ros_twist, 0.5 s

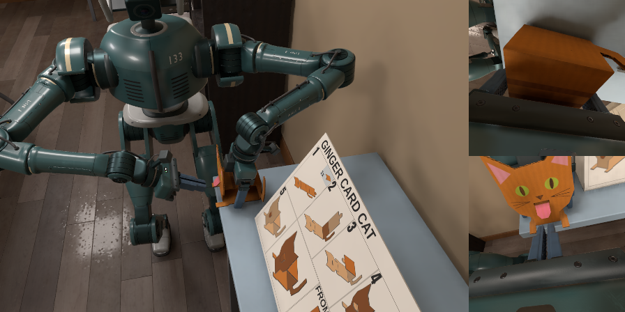R 382 82 47, -2 86 -50, 100 2 0, 5. L 381 172 14, 0 -22 -98, 100 0 0, 98. Base. Camera 1077 67 799, -72 11 -68, 17 99 -2

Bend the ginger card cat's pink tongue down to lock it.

right_twist: {linear: {x: 0.002, y: -0.120, z: 0.069}, angular: {x: -0.07, y: 0.00, z: 0.00}}
right_gripper: {position: 0.007}
left_twist: {linear: {x: 0.001, y: 0.006, z: 0.104}, angular: {x: 0.00, y: 0.00, z: 0.00}}
left_gripper: {position: 0.098}
cmd_vel: {linear: {x: 0.000, y: 0.000}, angular: {z: 0.000}}
